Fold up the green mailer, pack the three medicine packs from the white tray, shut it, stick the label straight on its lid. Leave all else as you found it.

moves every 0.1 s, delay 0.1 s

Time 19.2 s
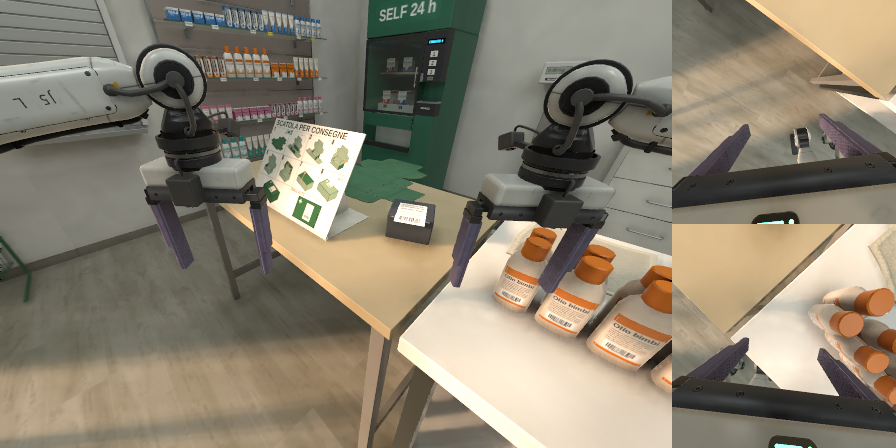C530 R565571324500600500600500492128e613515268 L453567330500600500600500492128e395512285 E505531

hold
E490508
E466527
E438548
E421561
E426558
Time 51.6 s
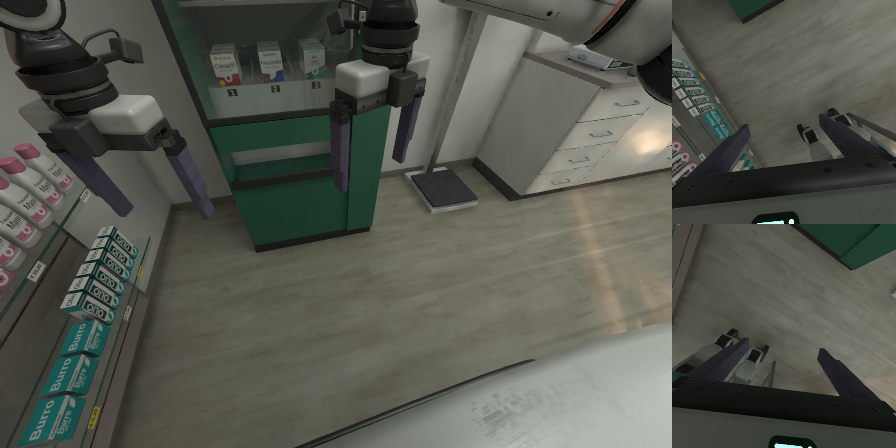C548 R515567343500600500580500560128e583513315 L430572322500600500600500495128e389515262 E483548

B517499477
B521499471
R501500500 L501500501 B525499465
B529499458
B533499453
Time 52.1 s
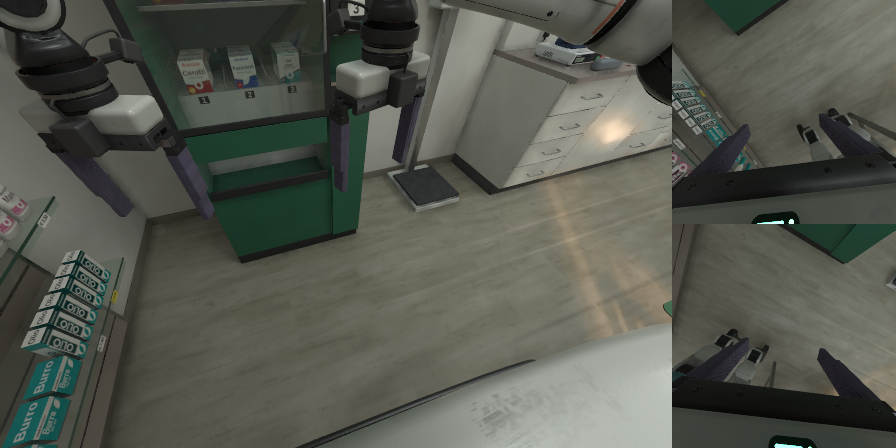C548 R515567343500600500580500560128e583513315 L430572322500600500600500495128e389515261 E483548

B537499448
B540498443
R501501501 B543497438
B546497433
L501500501 B549497430
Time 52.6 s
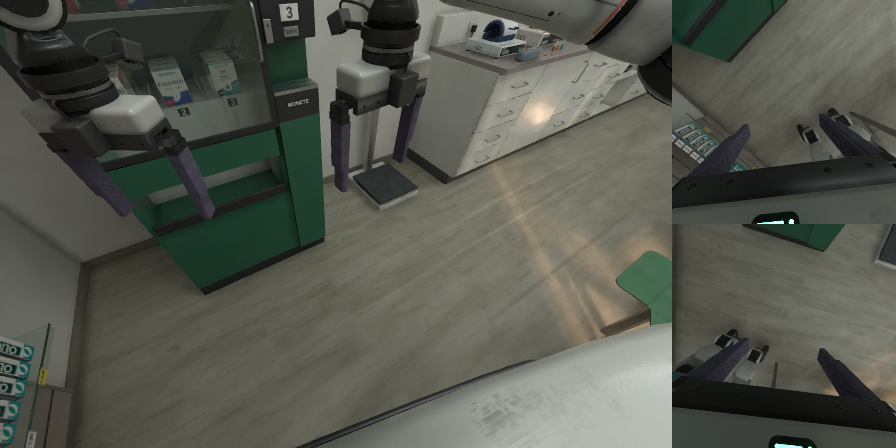C548 R515567343500600500580500560128e584513315 L430572322500600500600500495128e389515260 E483548

R500500500 B551496427
L501500500 B553496424
B554496421
R501500500 B556496419
B557496418
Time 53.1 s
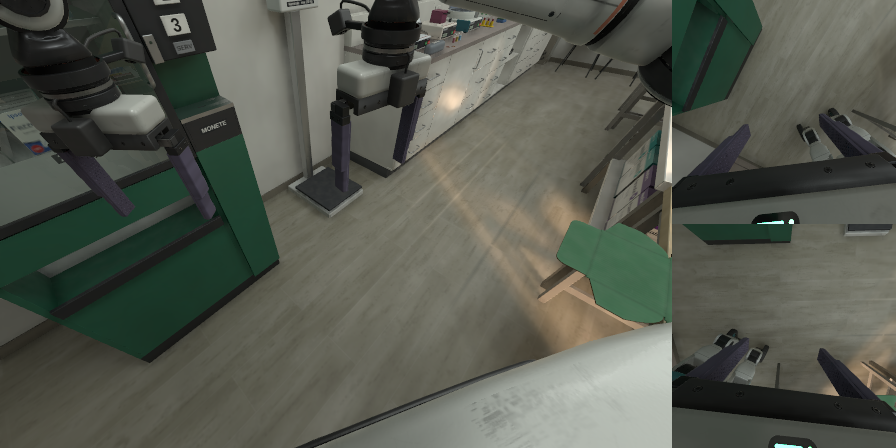C548 R515567343500600500580500560128e584513315 L430572322500600499600500495128e389515261 E483548

B558496418
B558495417
B557495417
B556496418
B556496420
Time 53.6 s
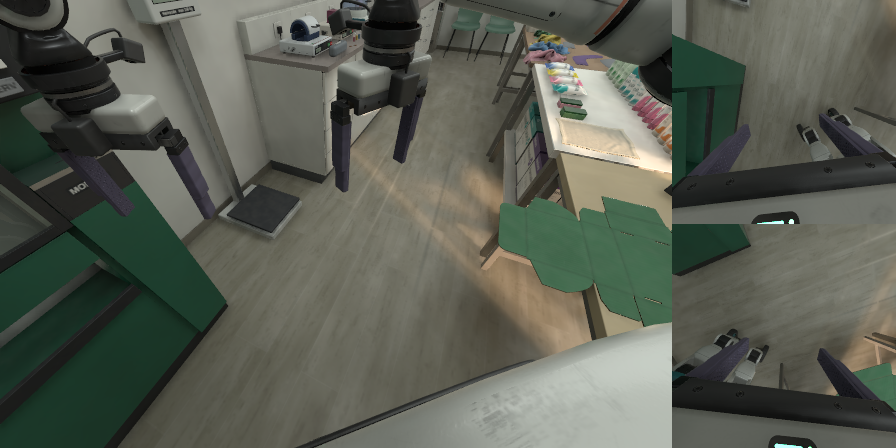C548 R515567343500600500580500560128e586513315 L430572322500600499600500495128e390515267 E483548

B555496421
B553496423
B551497426
B549497430
B547497434
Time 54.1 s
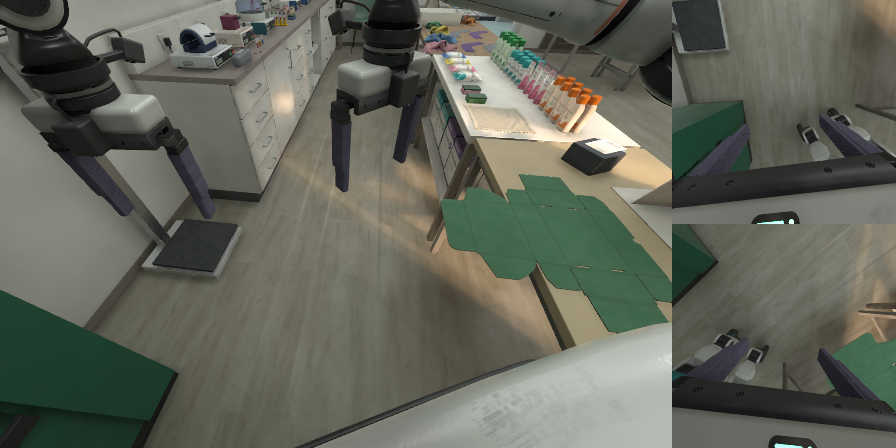C548 R515567343500600500580500560128e585513315 L430572322500600499600500495128e389515266 E483548

B544497437
B540498442
B537499447
B533499452
L499500500 B529499457
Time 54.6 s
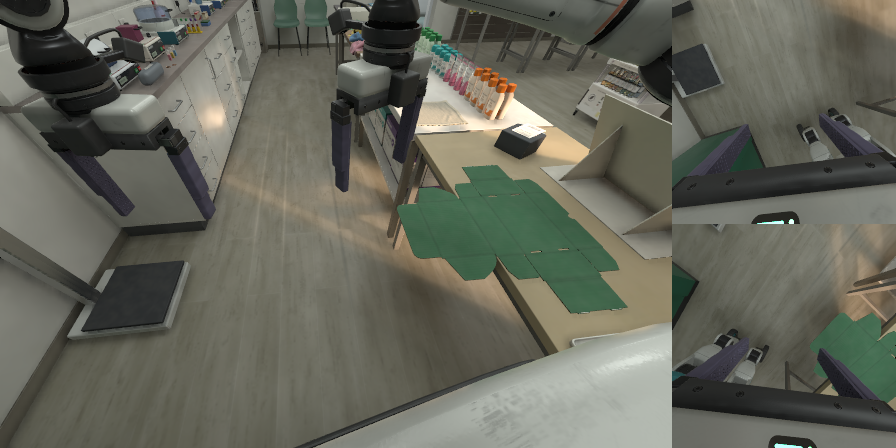C548 R515567343500600500580500560128e585513315 L430572322500600499600500495128e389515264 E483548

R500500500 B525499464
B521499470
L499500499 B517499476
R499500499 B513500482
L499500499 B508500489
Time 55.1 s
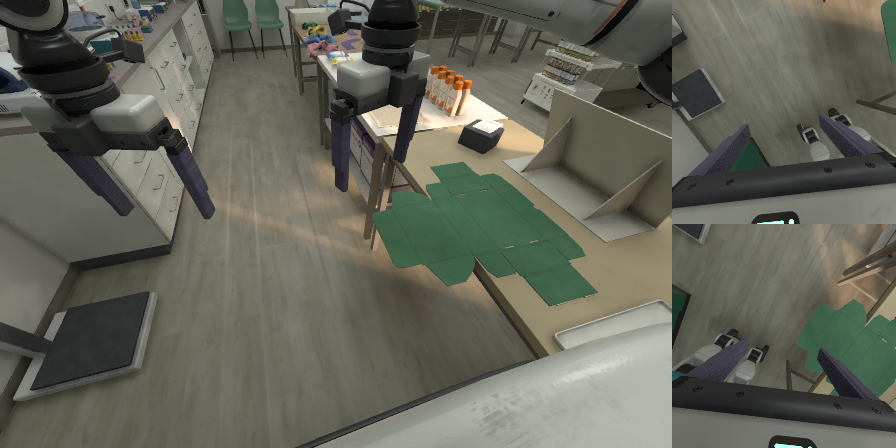C548 R515567343500600500580500560128e583513314 L430572322500600499600500495128e389515260 E483548

R499499499
L500499498 B504500499
B511500500
B520500500
B529500500
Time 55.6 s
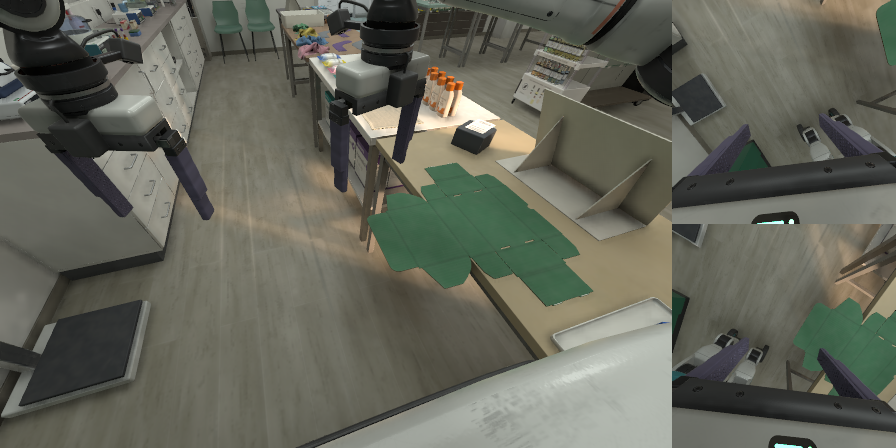C548 R515567343500600500580500560128e583513317 L430572322500600500600500495128e388515262 E483548

B537500500
L500501501 B543500500
B549500499
B555500499
B560500500
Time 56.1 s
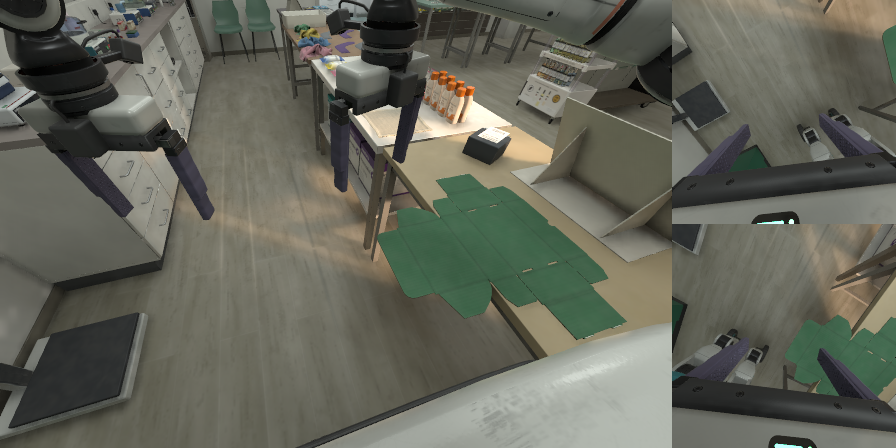C548 R515567343500600500580500560128e582513318 L430572322500600500600500495128e387515264 E483548

B564500500
B567500500
B568500500
B568500500
B568500500
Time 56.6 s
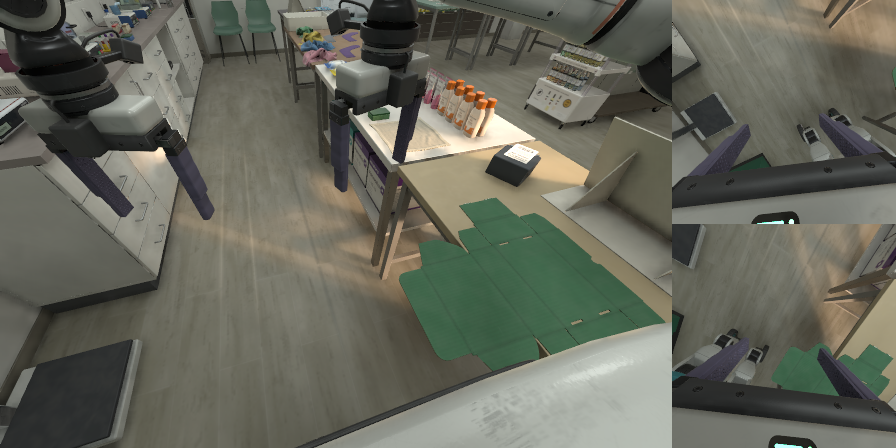C548 R515567343500600500580500560128e582513318 L430572322500600500600500495128e387515264 E483548

R500500500 B567500500
B565500499
B561500499
B556500500
B550500500
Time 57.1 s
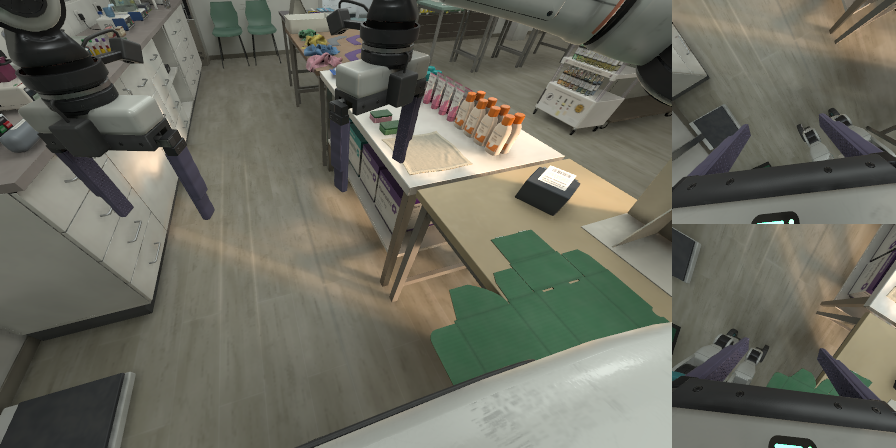C548 R515567343500600500580500560128e583513314 L430572322500600500600500495128e389515260 E483548

B544500500
B537500500
B530500500
B522500500
B514500500
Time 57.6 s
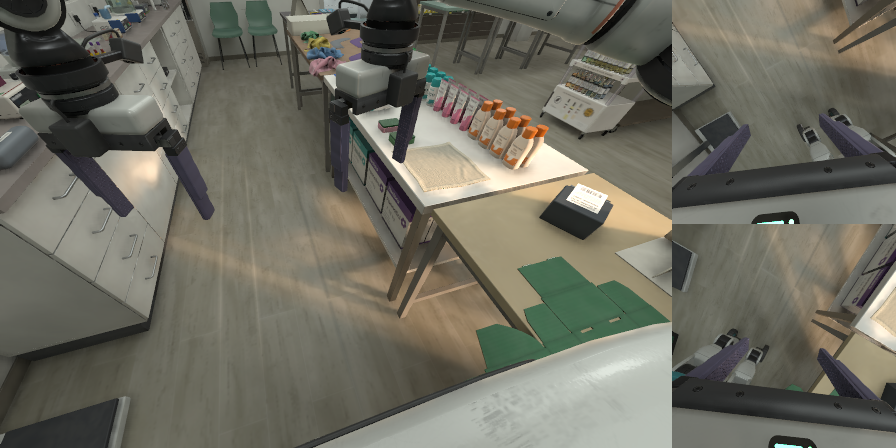C548 R515567343500600500580500560128e583513314 L430572322500600499600499495128e389515260 E483548

hold
B500500497
B499500491
B500500483
B501500477
